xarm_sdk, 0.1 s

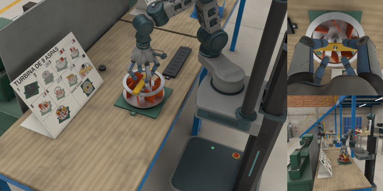R 420 160 145, 0 0 -100, 70 71 0, 59, tips 0 -39 157, 40 0 157, 0 40 158, -39 0 157. Base. Camera -61 1186 1070, 31 -66 -68, -91 -42 -1
arm.set_servo_cartesian([420.3, 160.3, 145.4, 179.8, 0.0, 135.5])
arm.set_gripper_position(315)
arm.move_thumb(0.0, -38.6, 157.5)
arm.move_index(39.6, 0.0, 157.3)
arm.move_middle(0.0, 39.8, 157.7)
arm.move_ring(-39.1, 0.0, 157.5)
base.move(0.0, 0.0, 0.0)

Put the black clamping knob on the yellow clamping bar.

arm.set_servo_cartesian([461.0, 146.1, 159.3, 179.9, 0.0, 135.4])
arm.set_gripper_position(311)
arm.move_thumb(0.0, -38.9, 158.3)
arm.move_index(39.2, 0.0, 157.2)
arm.move_middle(0.0, 38.8, 157.7)
arm.move_ring(-39.3, 0.0, 157.0)
base.move(0.1, 0.0, 0.0)
